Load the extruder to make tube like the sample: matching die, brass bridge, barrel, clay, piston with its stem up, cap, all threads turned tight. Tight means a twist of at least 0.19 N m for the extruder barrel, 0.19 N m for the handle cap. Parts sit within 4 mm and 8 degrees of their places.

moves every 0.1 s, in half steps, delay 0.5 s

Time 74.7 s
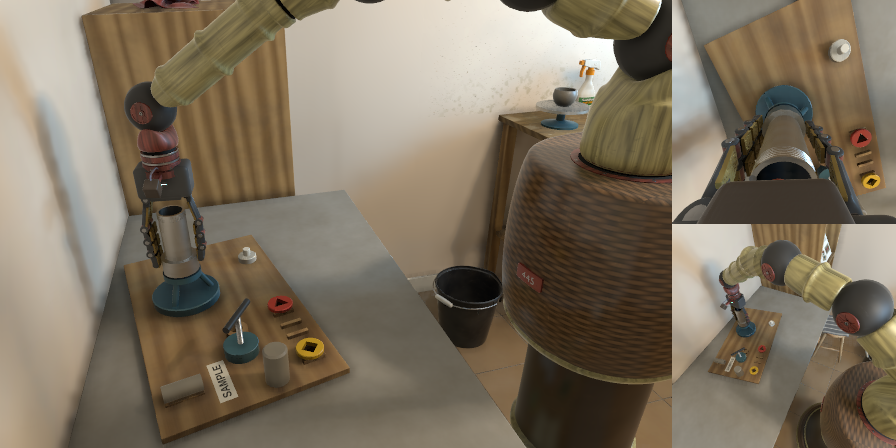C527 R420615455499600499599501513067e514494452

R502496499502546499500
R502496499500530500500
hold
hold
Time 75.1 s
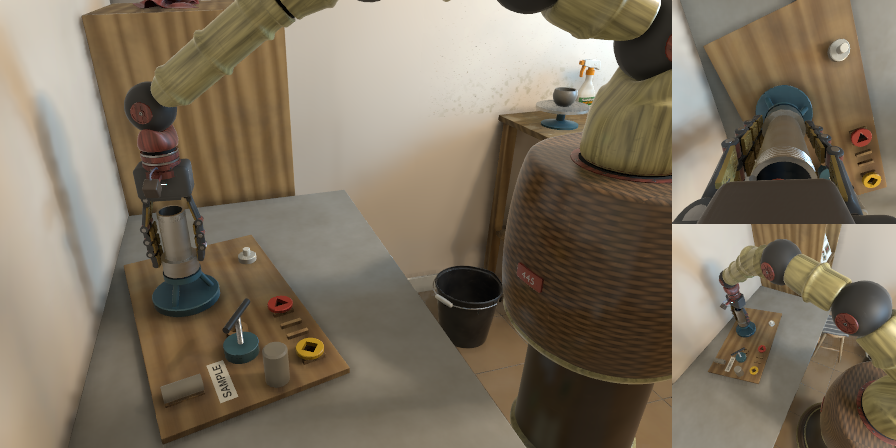C527 R420615455499600499600501504067e514494452

R502496499500520500500
R502496499500540500500
R502496499500550500500
R502496499500546500500
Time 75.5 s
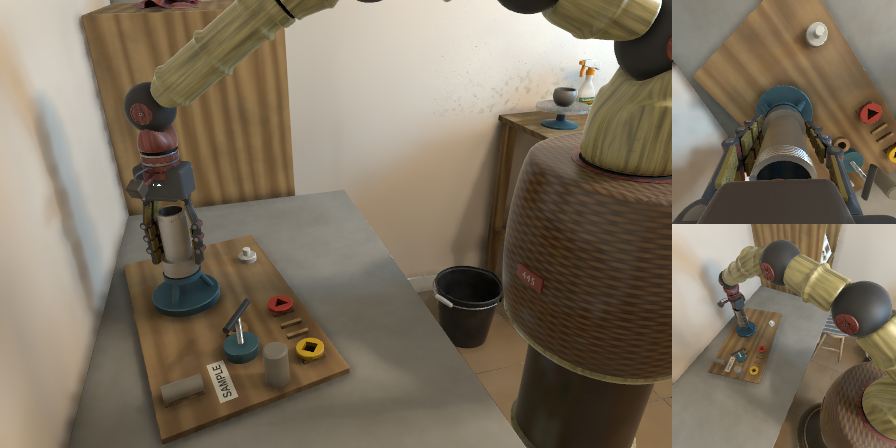C527 R420615455499600500598501479067e514494452

R502496499500530500500
R502496499500514500500
R502496499
hold
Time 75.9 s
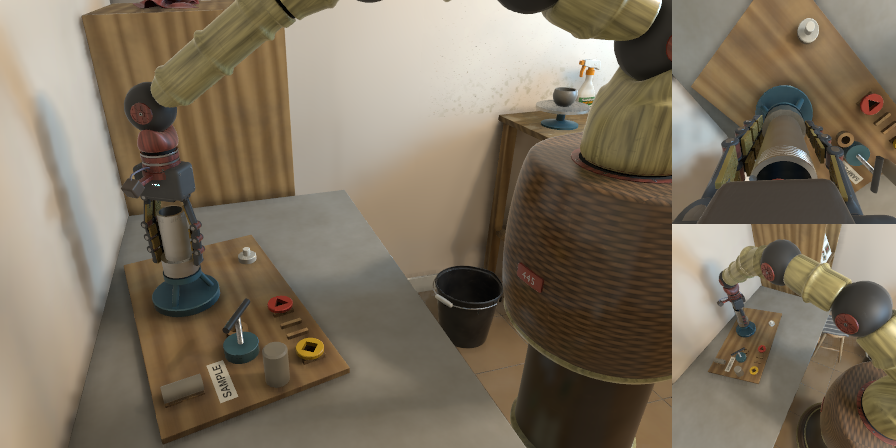C527 R420615455499600500594501466067e514494452

hold
R502496499500508500500
R502496499500514500500
R502496499500518500500
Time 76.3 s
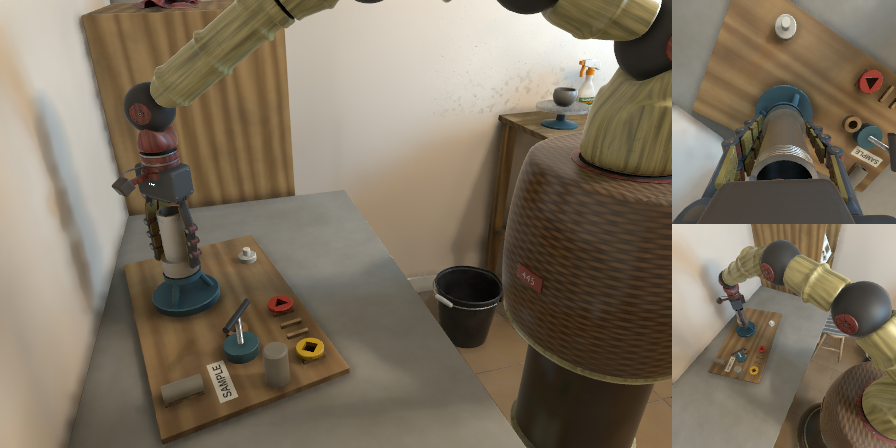C527 R420615455499600500585501447067e514494452

R503496501500518500500
R503496501500514500500
hold
hold
R503496501501508502512
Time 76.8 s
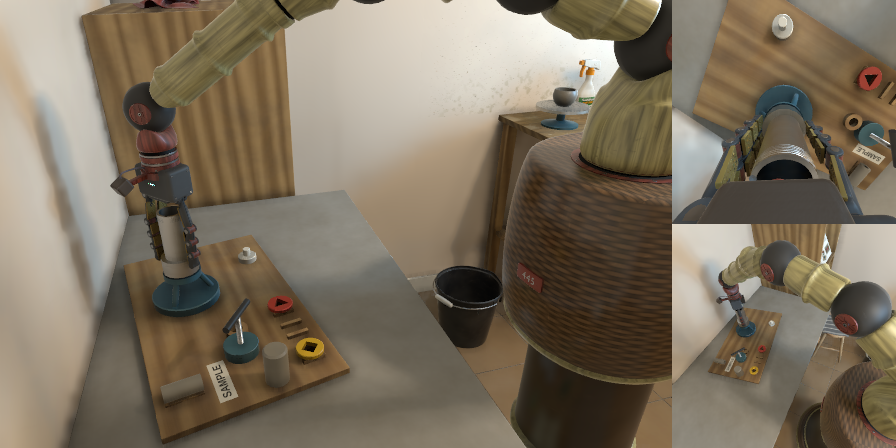C527 R420615454499600500583500444066e514495452

hold
hold
hold
hold
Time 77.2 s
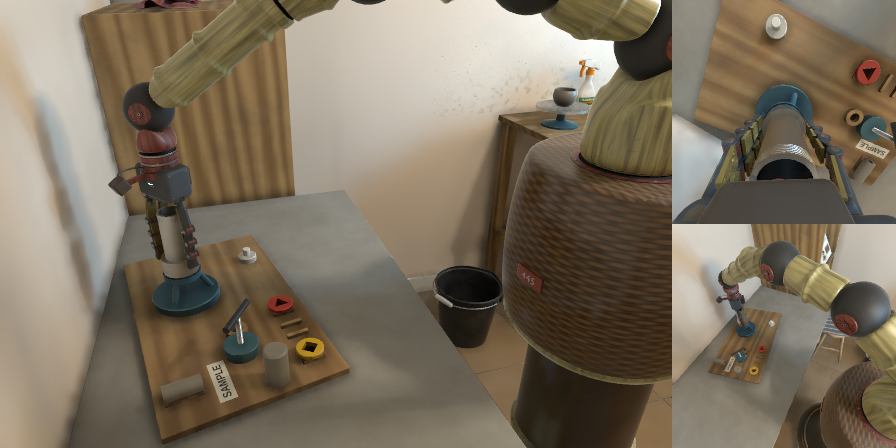C527 R420615454499600500579500439066e513495452

hold
R505496497500502500500
hold
hold
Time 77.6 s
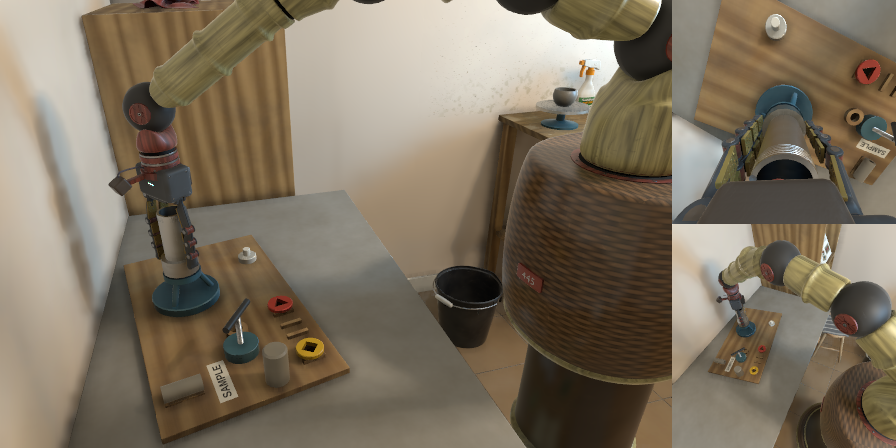C527 R420615454499600500579500439067e514495452

hold
hold
R503488501500496500500
R503480501500490500500
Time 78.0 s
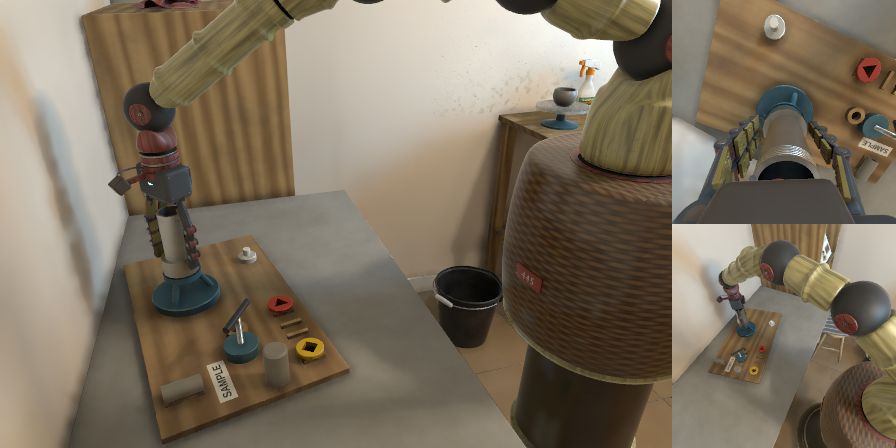C527 R420616455499600500578500437079e514494452

R503464498500482500500
R505452497500474500500
R503438498500466500500
R504434500500462500500
R504430500500460500500
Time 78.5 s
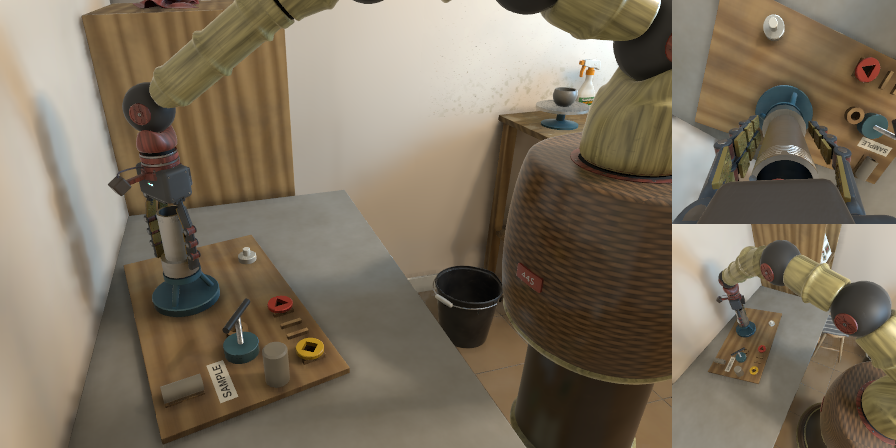C527 R420615455499600500578500437079e514494452

R504430500500460500500
R506432498500460500500
R507434496499460503475
R514440489500462507500
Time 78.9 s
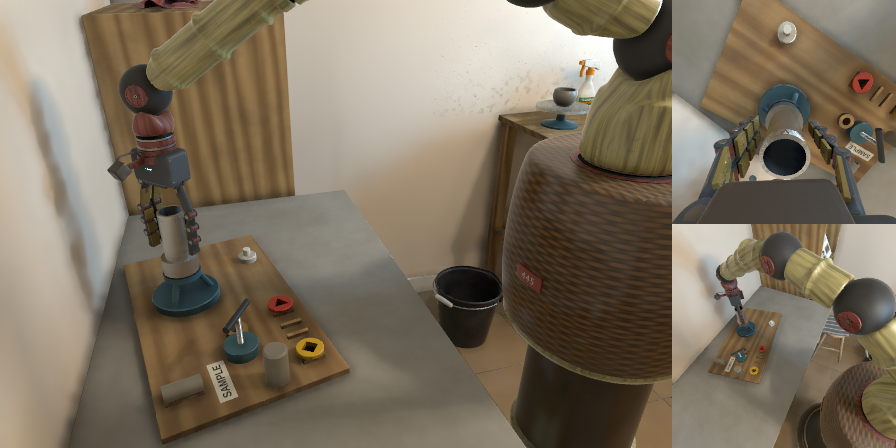C527 R420607454499600500588501452079e515489452

R519448481500464512500
R528460473501464516500
R532470468502464518500
R538482462503466519500
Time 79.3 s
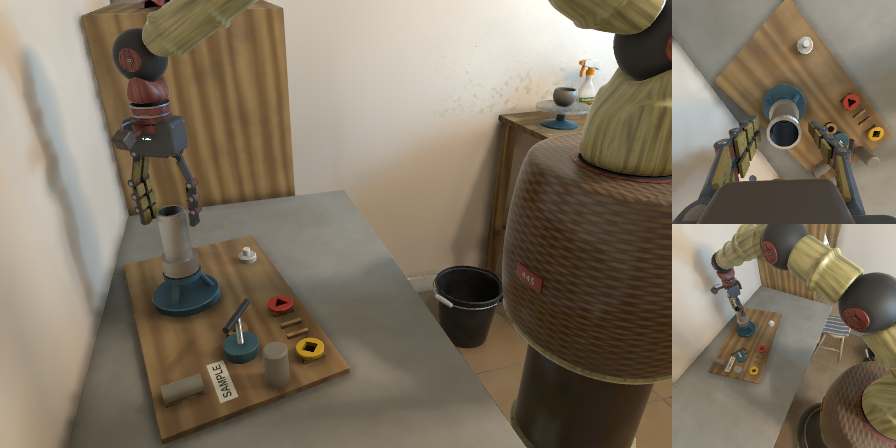C527 R420593455499600500598501479079e518480451

R538490459503466519500
R541496456503466519500
R541498456505466518500
R542500457507466519500
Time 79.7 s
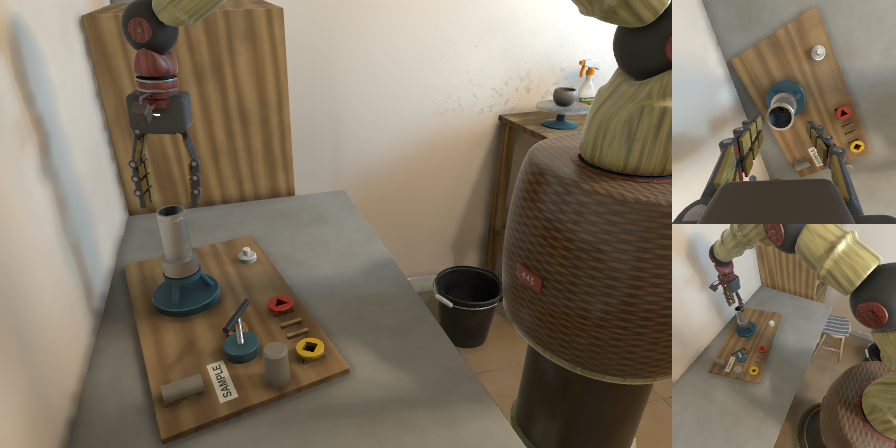C527 R424583451491600499599509506067e525467450

R542502457509466518500
R543504456509466518500
R543506456511466517500
R542508454512466516500
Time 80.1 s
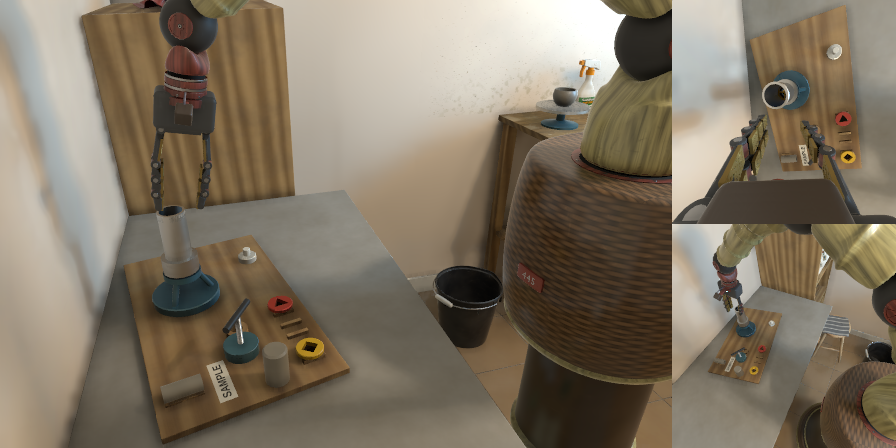C527 R431581443477597497593523530054e535455446

R542510454514466515500
R543514456515464509500
R543514456516464507500
R545516455517464501500
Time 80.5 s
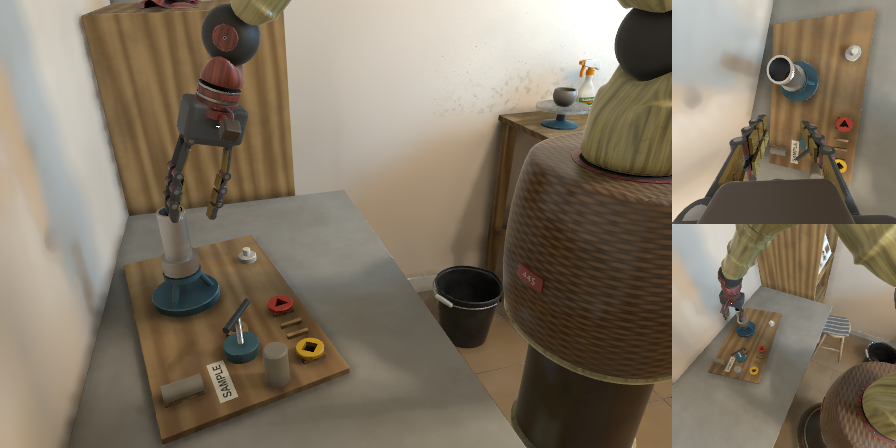C527 R440583434463593496576533556054e544447441

R545516455517464497500
R544520458515464493500
R543522459514464491500
R543524459514464489500
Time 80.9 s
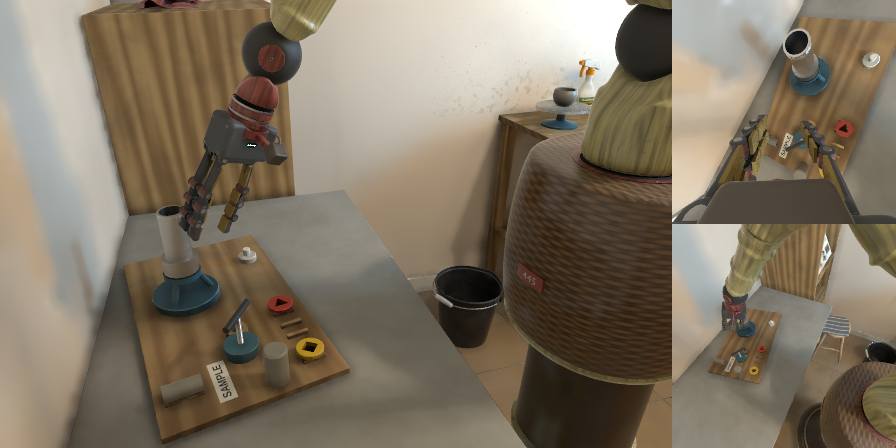C527 R447585426456590495560533573054e548445438

R543526459514464489500
R541530460512464490500
R540532463511462491500
R539536464511462491500
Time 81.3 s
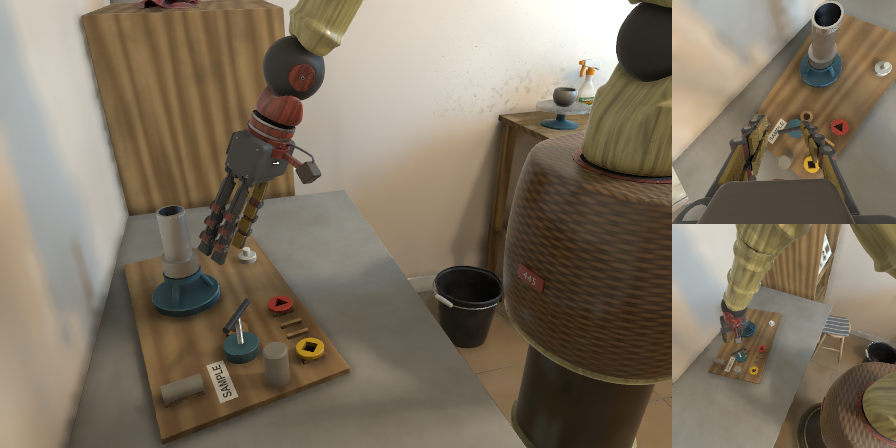C527 R457590415459591495536521591054e550445432

R535540466509462492500
R528544470507464493500
R524548478507464496500
R518546484505468497500
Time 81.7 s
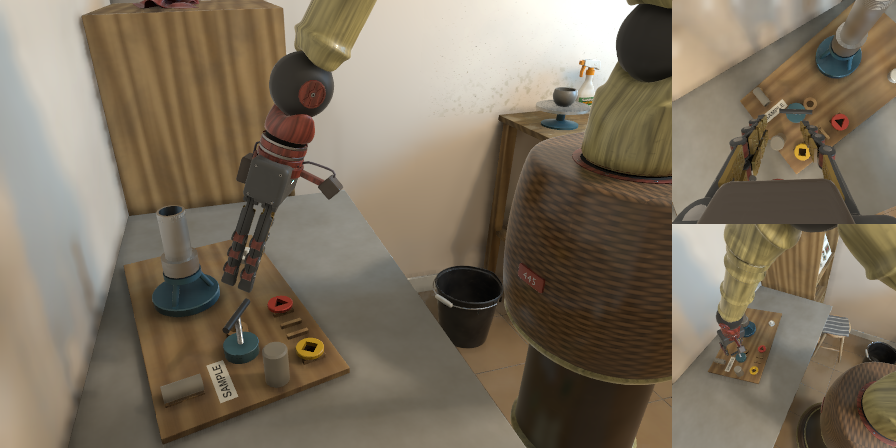C527 R464596408466594495515511598053e549446428

R514542491503476498500
R508528497503484498500
R506516501502490499500
R503506501
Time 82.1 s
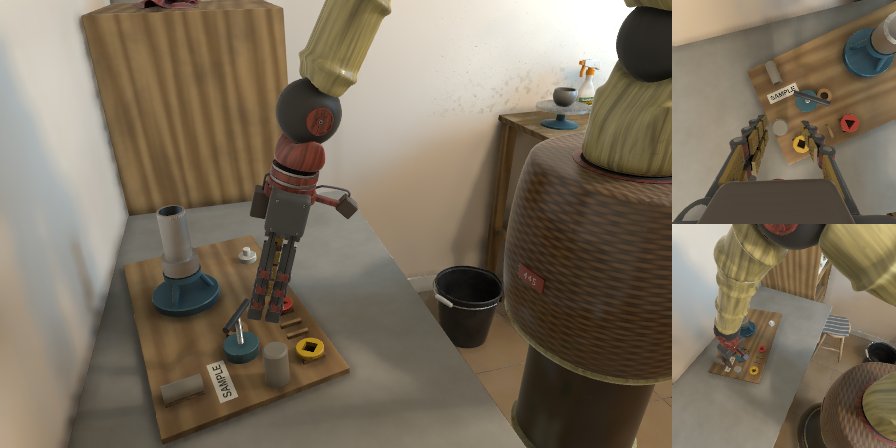C527 R471604401473596494489503599054e546451423

hold
hold
hold
hold
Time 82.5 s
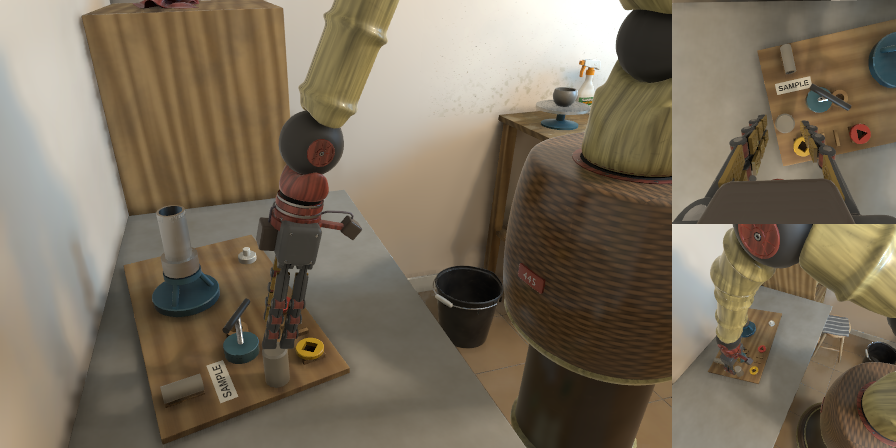C527 R474614398476597493471500596054e542456421

hold
R499496506
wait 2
Re482504497
hold
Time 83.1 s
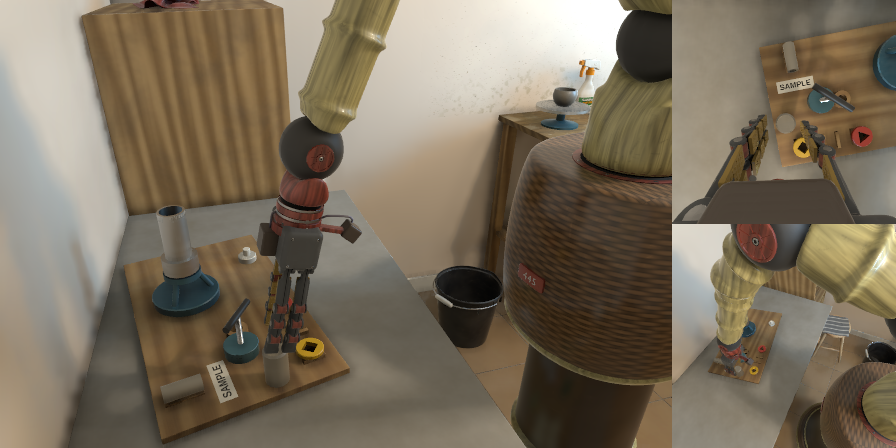C527 R474615398476597493469499595054e541457420

R501498502
R501512502
R499528503
R500536504
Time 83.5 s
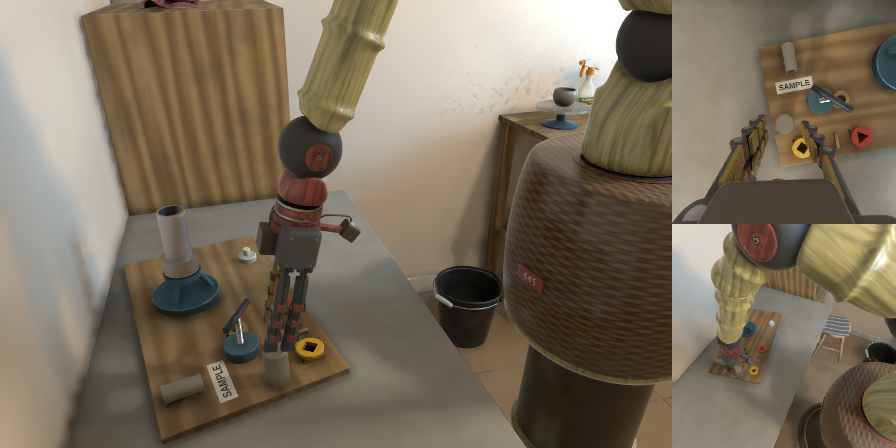C527 R474615398476597493469500595054e541457421

R499532503
R501524502
R503516501
R504506502
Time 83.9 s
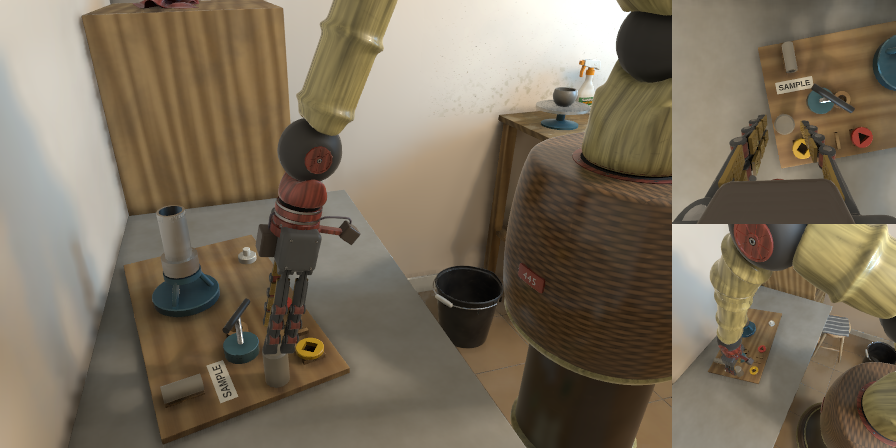C527 R474616398477597493469499595053e540457420

hold
hold
R501498502499500498483
R501498502
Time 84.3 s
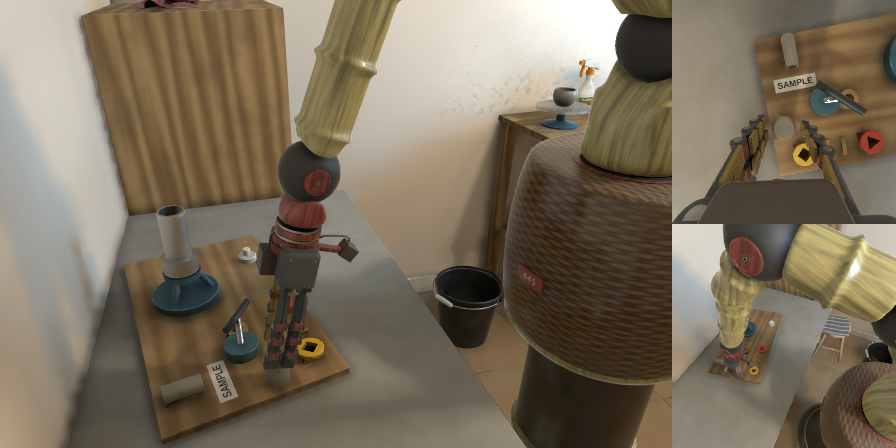C527 R473623398477597493469499595054e536463419

hold
hold
hold
hold
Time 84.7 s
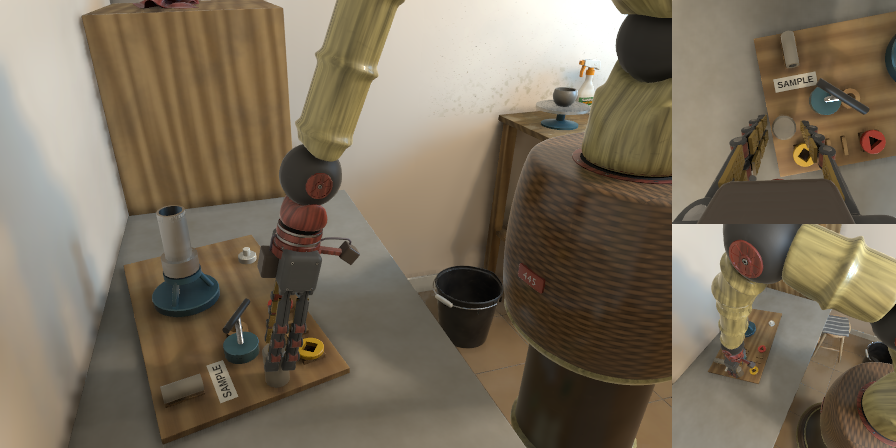C527 R473624398476597493469499595053e536464419

hold
hold
hold
hold
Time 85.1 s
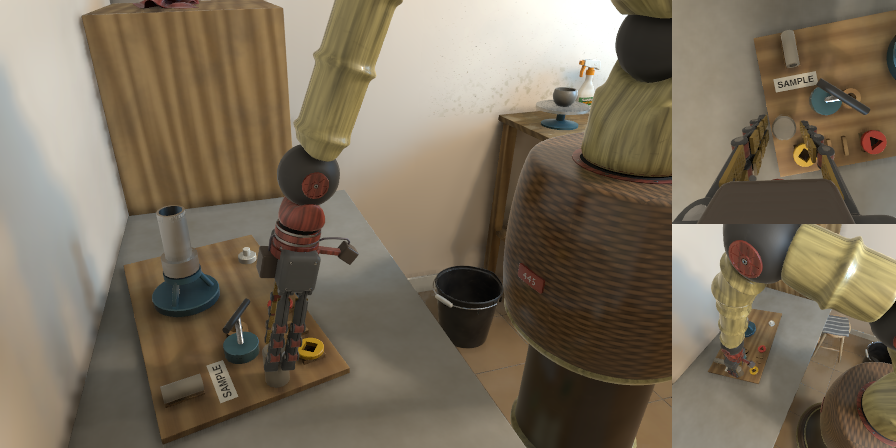C527 R473624398477597493469500595048e535464419

R501488502
R499474503500502500500
R499450506501504502500
R496430509500506500500
R491410515500508500500
R482400523500508500500
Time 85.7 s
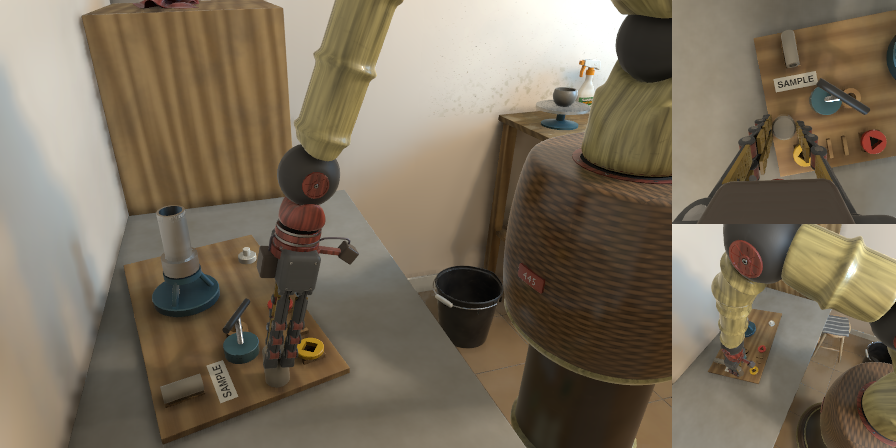C527 R473624398477597493469500595038e535464419

R474398533500510500500
R465400541500510500500
R457406551500512500500
R450414555500512500500
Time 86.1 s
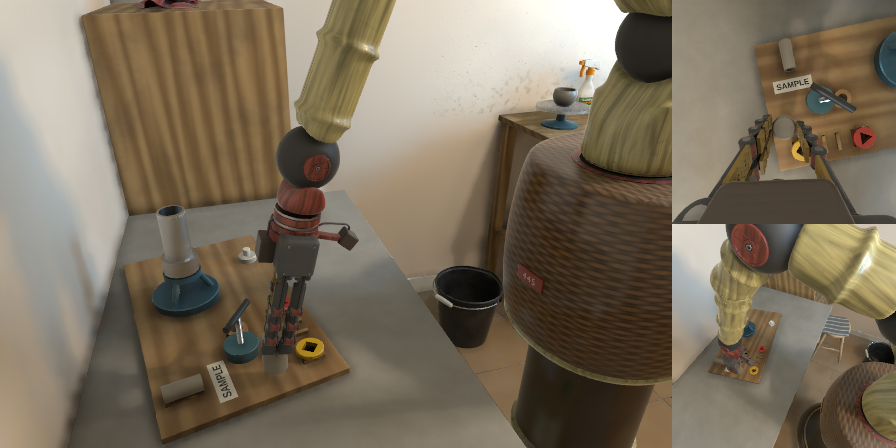C527 R473616399477597493471500596038e539458421

R447422562500512500500
R443428567500510500500
R439436572500510500500
R437444573500512500500
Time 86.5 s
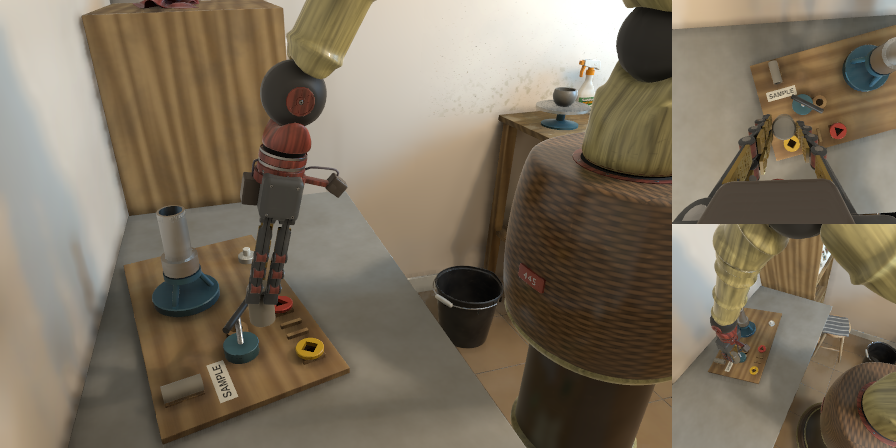C527 R468596405476597495478500597038e547446427

R434450575500512500500
R433456578501512502500
R431464579501512502500
R431472579501510502500
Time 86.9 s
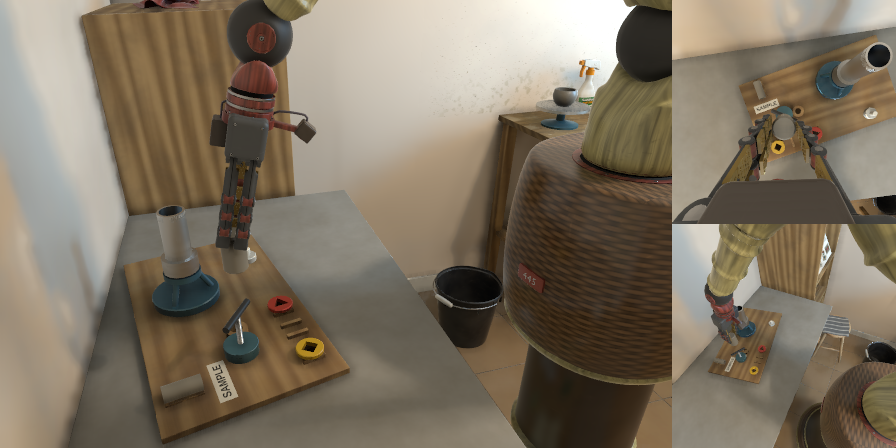C527 R457580417476597496485500599038e549441434

R434482575501510502500
R441494571501510502500
R451508557501510502500
R463516542
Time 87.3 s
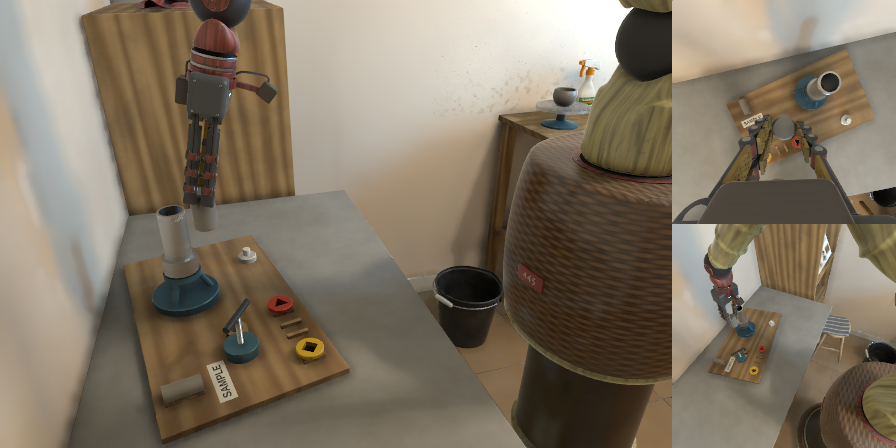C527 R443570432476597498494501600038e545443441

R478520526501504502500
R491518513
R499514503501502502500
R502506499
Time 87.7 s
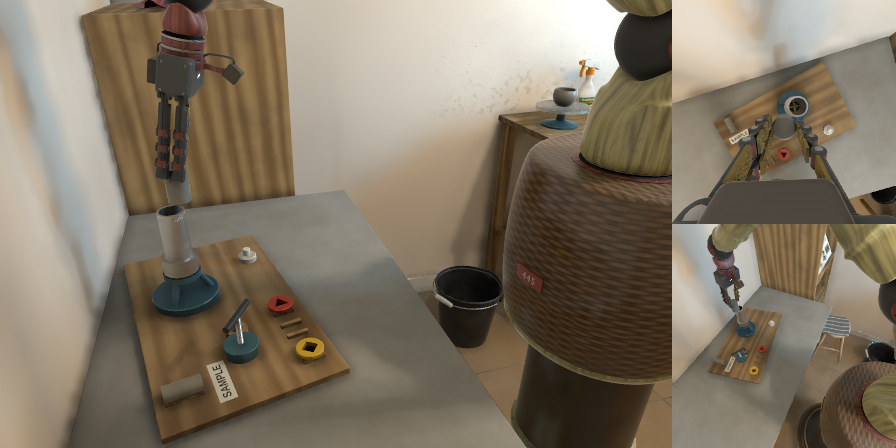C527 R428567448477597499501501600038e538449448

R503500498501500502500
hold
hold
hold
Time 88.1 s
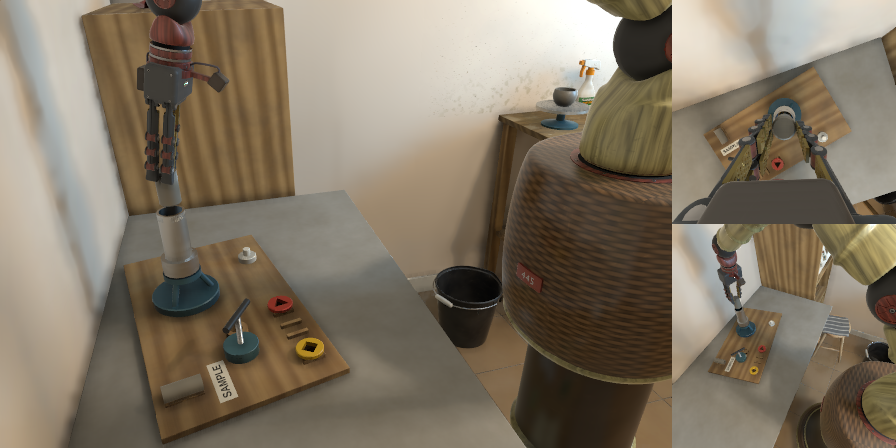C527 R422572455477597500504501600038e533456451

hold
R505494497
R506494494
hold
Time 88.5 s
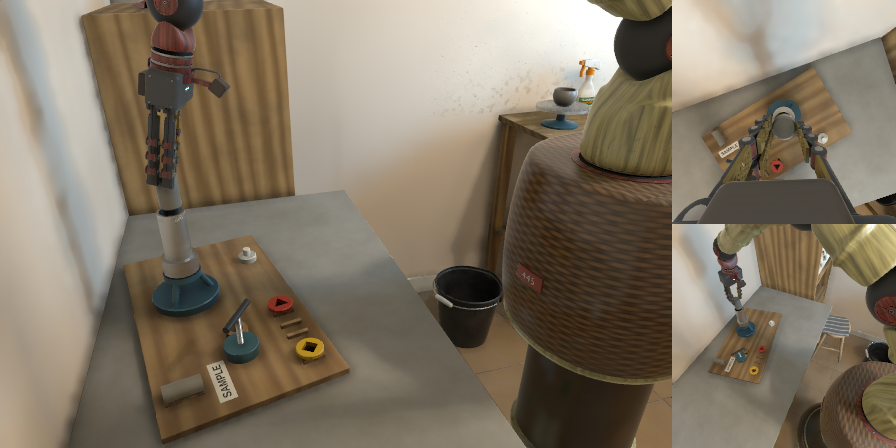C527 R422573455476597501505500600038e532456451

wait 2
R502504499
R499514498
R501528497
R501536497
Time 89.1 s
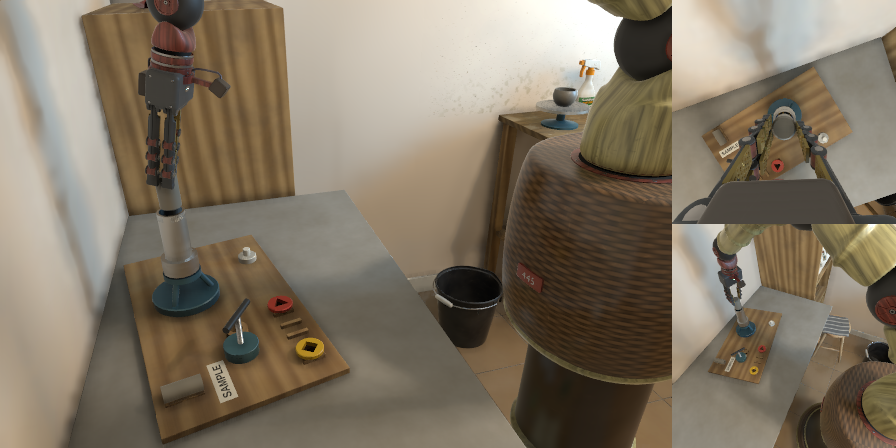C527 R422573454476597501505500600038e532456450

R503538498
R503534498
R504526500
R504518500
hold
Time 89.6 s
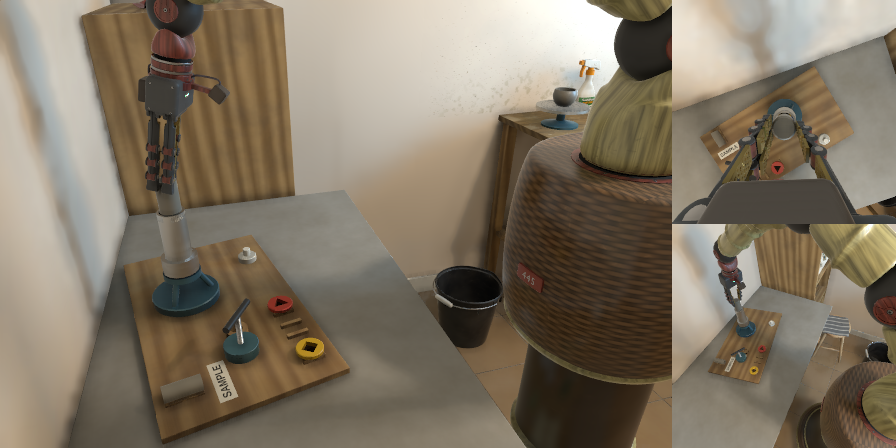C527 R422577454476597501505500600038e531458451

R503498498
hold
hold
R503496498500500500509
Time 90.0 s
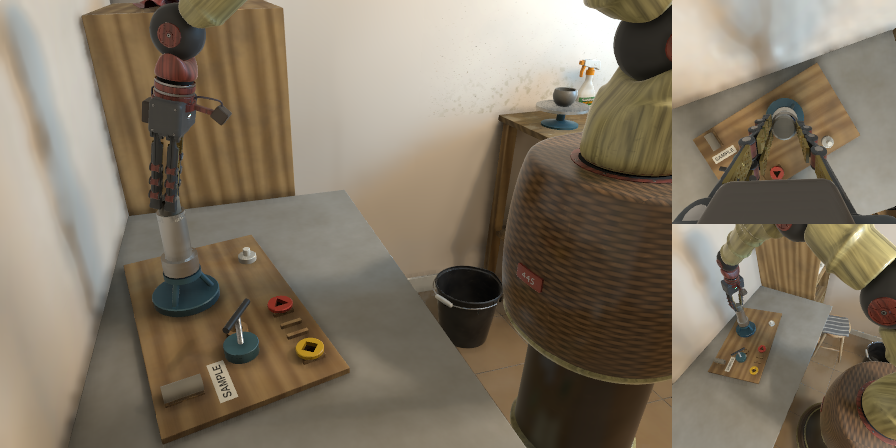C527 R422586454476597501505500600038e528463451

hold
hold
hold
hold
R504494500
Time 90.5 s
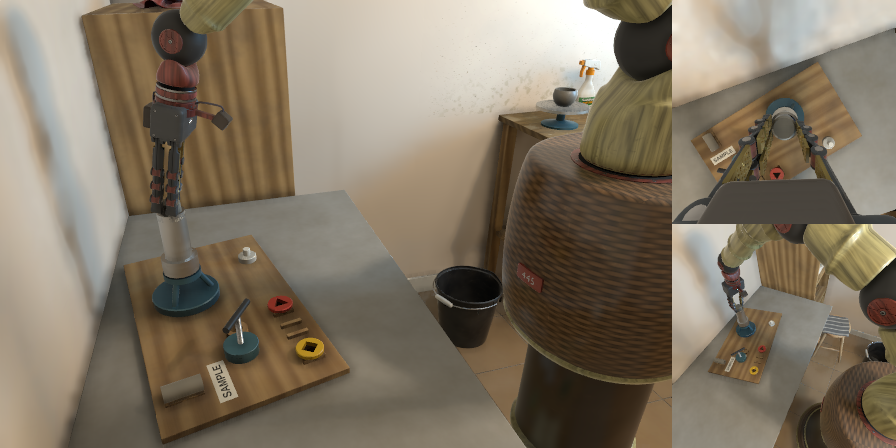C527 R421587454476597501505500600038e528463451

hold
hold
hold
hold
R506490501501500502482
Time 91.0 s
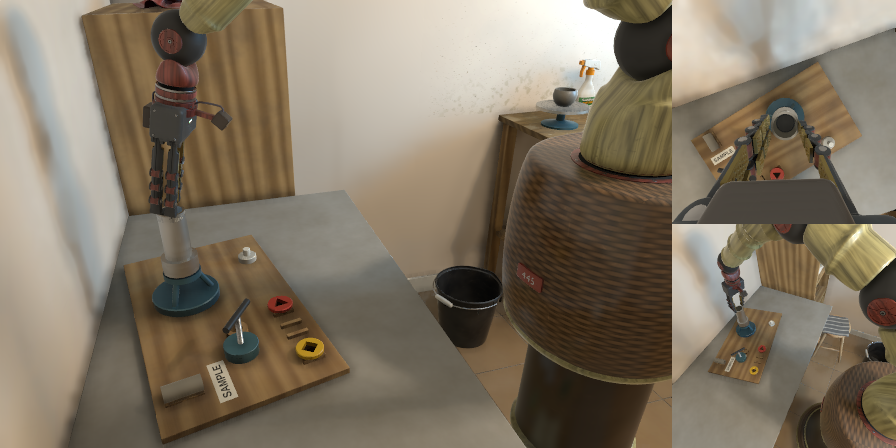C527 R422586454476597501505500600047e528463451

R510482508500502504500
R520472520500504507500
R531472535502506511500
R542482552501506513500
R552502564502508515500
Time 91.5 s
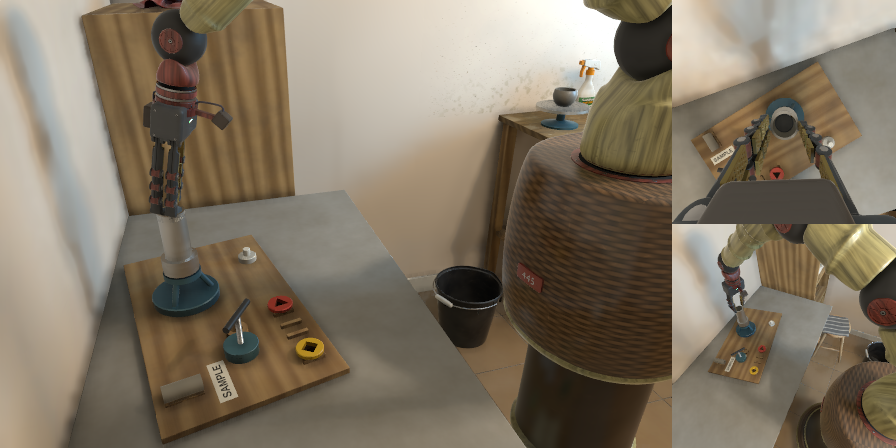C527 R422586454476597501505500600047e528463451

R555524572501508516500
R556544571501508513500
R554562567500508507500
R550572561498510501500
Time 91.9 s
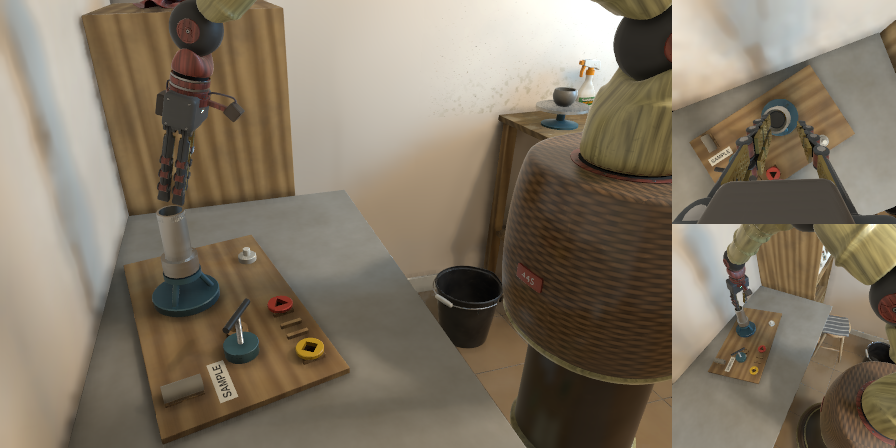C527 R425582459470595503508500600039e533457452

R543580553498510497500
R539586546500508496500
R531588535498508494500
R526586526498508494500
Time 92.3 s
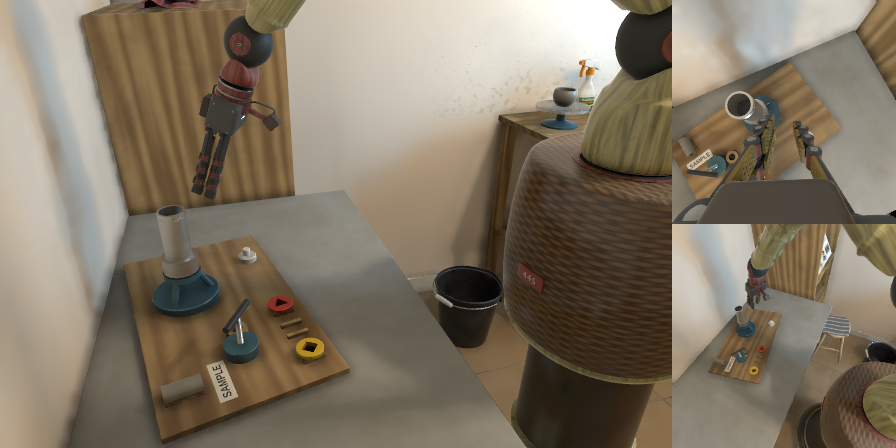C527 R436589474461592505513501599029e539452459

R517572515500508496500
R513560509502506496500
R507536503
R506518501
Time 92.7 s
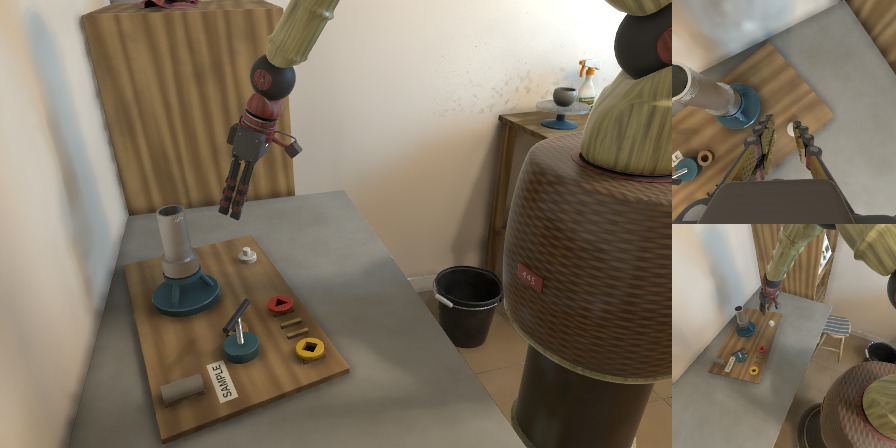C527 R444606486463593506520502598029e536460466

R504504500
hold
hold
hold
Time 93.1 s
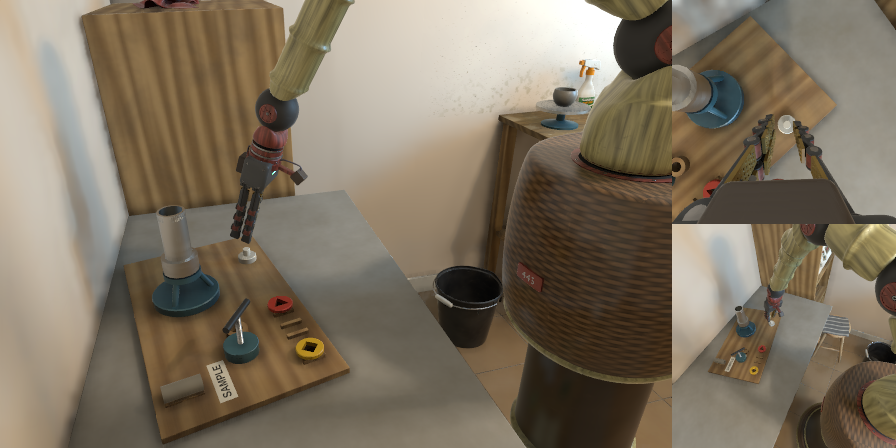C527 R446621489467594507524501597029e530470470

R500508504
R498520508
R500532507
R499532503
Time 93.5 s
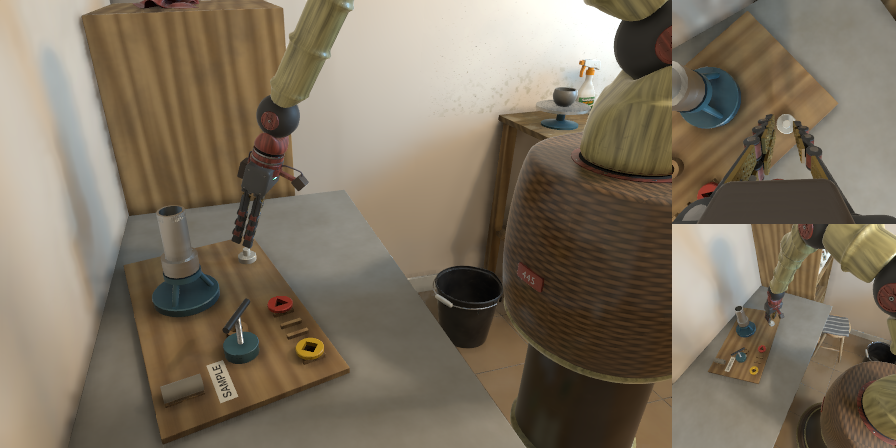C527 R447623489467594508525501597029e529472470

R504528500
R503518498
hold
hold
hold
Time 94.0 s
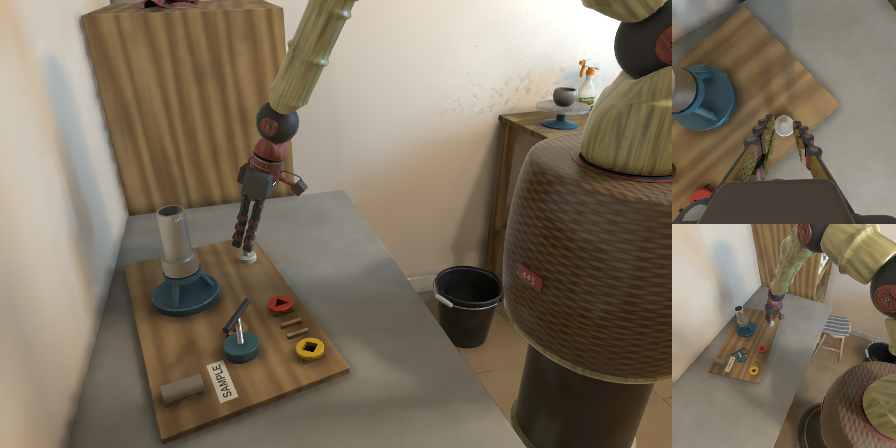C527 R446628490467594508524501597029e527478471

R503496501500500500482
hold
hold
hold
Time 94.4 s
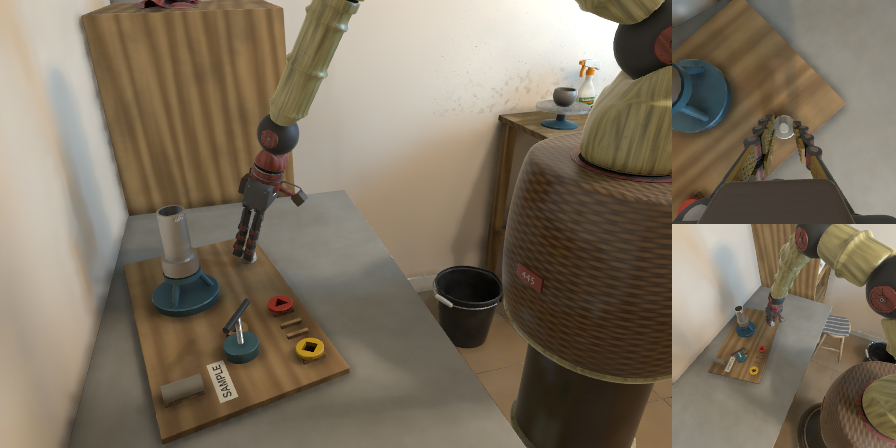C527 R446633490467594508525501597029e526480471

R503496498
hold
hold
R502496499500500500496
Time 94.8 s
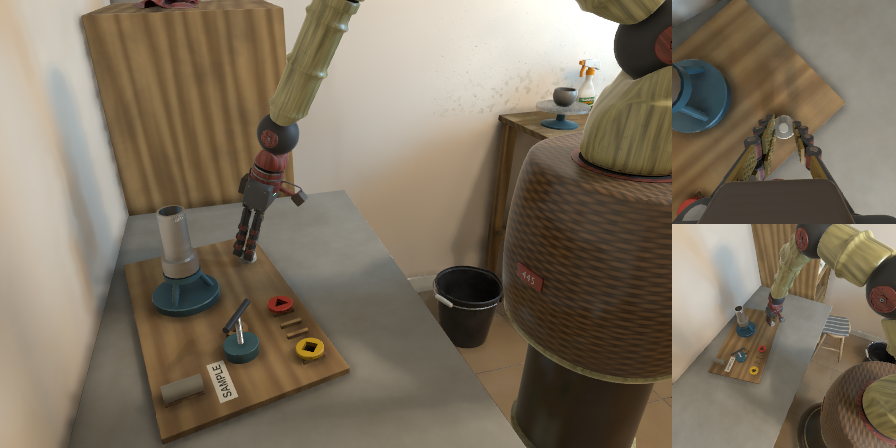C527 R446632490467594508525501597026e526480471

hold
hold
hold
hold
hold
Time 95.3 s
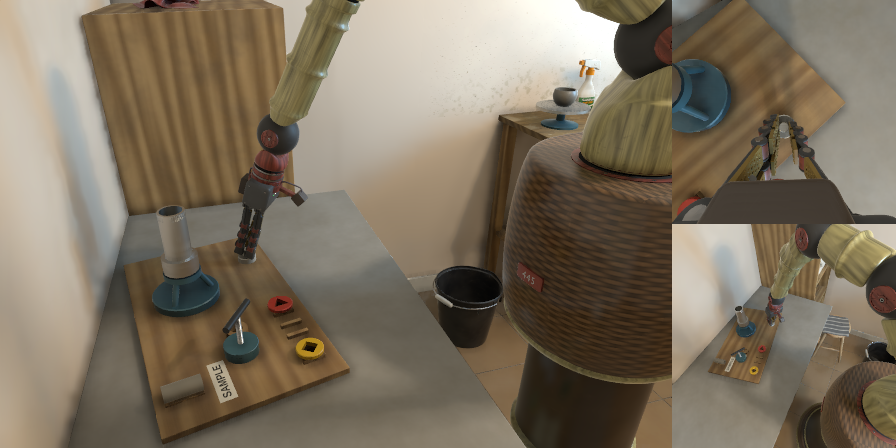C527 R446632490467594508525501597015e526480471

R504486500
R503472498
R501448497500498500500
R498426494500496500500
R495404489500494500500
R490392480500492500500
R484388470499490498500
